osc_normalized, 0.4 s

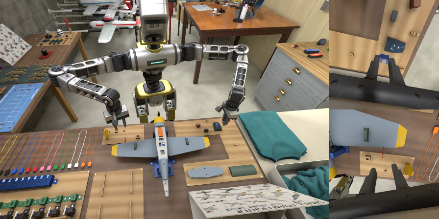R 360 -270 177, 0 0 -100, 18 -98 0, 36. L 431 336 102, 0 0 -100, -98 17 0, 22. Base. Camera 923 -185 851, -66 19 -72, 27 96 0

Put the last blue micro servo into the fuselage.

[0.000, 0.000, 0.000, 0.000, 0.000, 0.000, 0.35, 0.054, -0.466, 0.299, 0.000, 0.000, 0.000, 1.00, 0.000, 0.000, 0.000]
